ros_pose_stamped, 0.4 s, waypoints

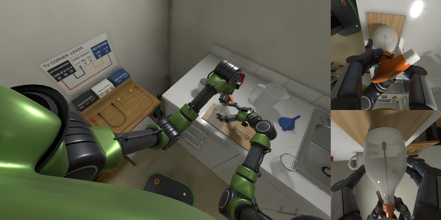R 606 -133 87, 22 84 -50, -97 26 0, 83, tips 0 -51 145, 12 50 146, -12 48 147. L 612 -119 177, -6 -21 -98, 94 -35 2, 17, tips 0 17 144, 12 -14 145, -12 -20 146. Base. Camera 98 24 772, 48 20 -85, 37 -93 0
right_pose: {position: {x: 0.6058, y: -0.1329, z: 0.0867}, orientation: {x: -0.526, y: 0.687, z: 0.307, w: 0.396}}
right_gripper: {position: 0.0828}
right_thumb: {thumb_x: 0.0000, thumb_y: -0.0507, thumb_z: 0.1450}
right_index: {index_x: 0.0115, index_y: 0.0502, index_z: 0.1462}
right_middle: {middle_x: -0.0115, middle_y: 0.0480, middle_z: 0.1467}
left_pose: {position: {x: 0.6121, y: -0.1186, z: 0.1769}, orientation: {x: 0.818, y: 0.565, z: -0.084, w: 0.070}}
left_gripper: {position: 0.0172}
left_thumb: {thumb_x: 0.0000, thumb_y: 0.0174, thumb_z: 0.1440}
left_index: {index_x: 0.0115, index_y: -0.0141, index_z: 0.1452}
left_middle: {middle_x: -0.0115, middle_y: -0.0197, middle_z: 0.1456}
base: {forward: 0.0000, left: 0.0000, turn_left: 0.000}

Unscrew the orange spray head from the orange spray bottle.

right_pose: {position: {x: 0.6049, y: -0.1330, z: 0.0848}, orientation: {x: -0.480, y: 0.720, z: 0.281, w: 0.415}}
right_gripper: {position: 0.0662}
right_thumb: {thumb_x: 0.0000, thumb_y: -0.0321, thumb_z: 0.1444}
right_index: {index_x: 0.0115, index_y: 0.0359, index_z: 0.1462}
right_middle: {middle_x: -0.0115, middle_y: 0.0381, middle_z: 0.1468}
left_pose: {position: {x: 0.6115, y: -0.1184, z: 0.1774}, orientation: {x: 0.763, y: 0.637, z: -0.077, w: 0.074}}
left_gripper: {position: 0.0029}
left_thumb: {thumb_x: 0.0000, thumb_y: -0.0161, thumb_z: 0.1256}
left_index: {index_x: 0.0115, index_y: 0.0105, index_z: 0.1332}
left_middle: {middle_x: -0.0115, middle_y: 0.0169, middle_z: 0.1240}
base: {forward: 0.0000, left: -0.0005, turn_left: 0.000}
